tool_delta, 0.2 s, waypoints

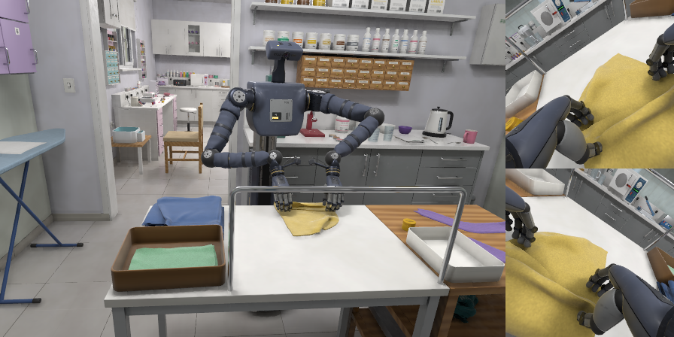R 173 586 1290, 14 99 2, 15 0 -99, 45, tips 15 16 124, 21 76 125, 4 76 125, -12 72 122, -28 76 110. L 355 586 1306, -14 99 -1, -9 0 100, 41, tips 15 -17 125, 21 -74 125, 4 -73 125, -13 -75 122, -29 -75 110. Base. Camera 614, 1 31 95, 100 -4 0

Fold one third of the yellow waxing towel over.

R500503500500500500499t500501501i500500500m500500500r500504499l500502499 L500498500500500500501t500500499i500498500m500498500r499499500l501497499 B500500500
